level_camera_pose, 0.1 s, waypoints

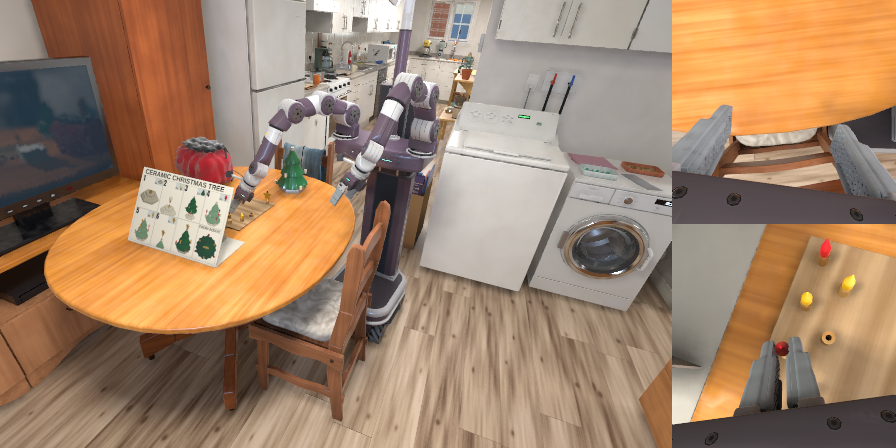R -411 742 1367, -56 82 -5, -11 -1 99, 12. L 59 584 1210, -40 90 20, 60 9 79, 94. Base. Camera 822, 3 50 87, 100 -6 0
R397686592444582495489499599012 L515646553460590520560509579094 B500500500

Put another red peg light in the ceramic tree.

R400684596444583493488500599000
